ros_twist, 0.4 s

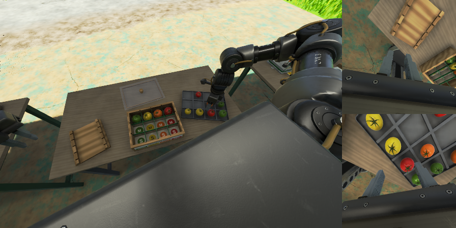R 362 -430 137, 0 1 -100, 56 -83 0, 68. L 460 370 307, 0 0 -100, 40 -92 0, 26. Base. Head -28 59. Camera 110 -31 710, 45 -23 -86, -46 -89 0

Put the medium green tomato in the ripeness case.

right_twist: {linear: {x: -0.112, y: -0.199, z: -0.011}, angular: {x: 0.00, y: 0.00, z: 0.00}}
right_gripper: {position: 0.068}
left_twist: {linear: {x: 0.000, y: 0.000, z: 0.000}, angular: {x: 0.00, y: 0.00, z: 0.00}}
left_gripper: {position: 0.026}
cmd_vel: {linear: {x: 0.000, y: 0.000}, angular: {z: 0.000}}
head: {pan: 0.00, tilt: 0.00}
